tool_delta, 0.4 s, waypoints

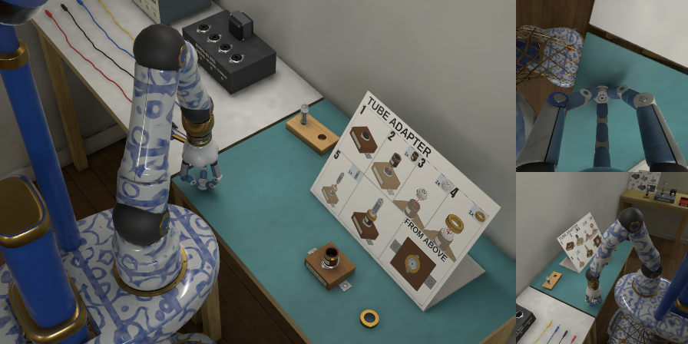R -135 1394 1210, 0 100 -1, 89 1 45, 18, tips 0 -16 146, 15 9 146, -15 9 146. Base. Camera 1423, 0 75 66, 100 0 0

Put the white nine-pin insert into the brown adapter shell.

R400579449500501534485t500512494i486490492m514491492 B500500500
